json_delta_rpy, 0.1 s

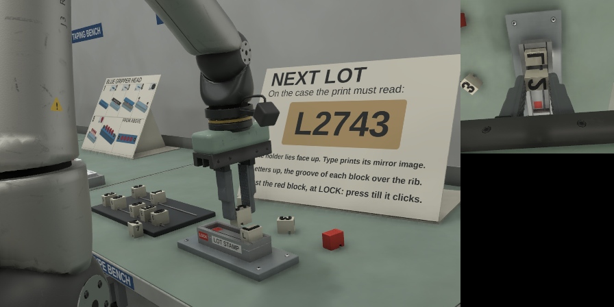R 382 144 930, 0 0 -100, -100 1 0, 27. Camera -65 -404 1150, 61 77 -19, 76 -64 -10

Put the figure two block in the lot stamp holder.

{"arm": {"position": {"x": -0.3, "y": -0.2, "z": -6.7}, "grip": 0.00}}
